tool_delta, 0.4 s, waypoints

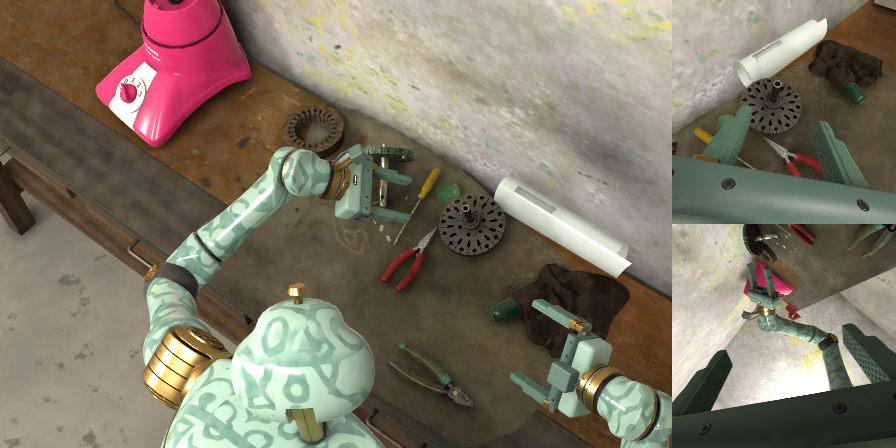R 141 1441 751, -62 32 72, -29 76 -58, 110. L -42 1559 1108, 85 53 4, -8 20 -98, 62. Camera 2485, -8 82 56, 99 10 0

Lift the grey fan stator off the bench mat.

R510501519498504491500 L492491576498488503500
